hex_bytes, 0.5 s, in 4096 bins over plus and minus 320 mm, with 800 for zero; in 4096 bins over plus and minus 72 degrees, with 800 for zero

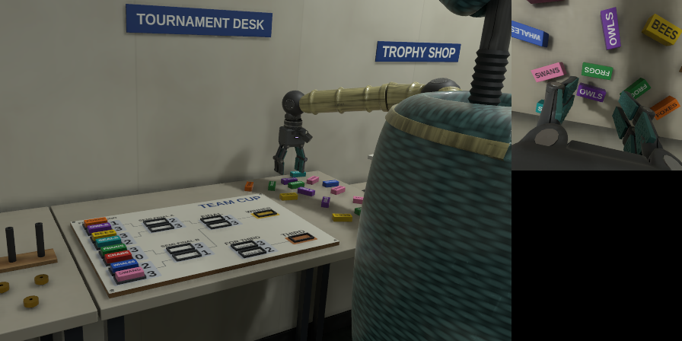R 145 496 1668, -1 100 0, -90 -1 -44, 70. Base. Camera 545, 2 29 96, 100 -5 0

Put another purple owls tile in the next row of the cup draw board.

7DD7CC8338008008005F9800800800
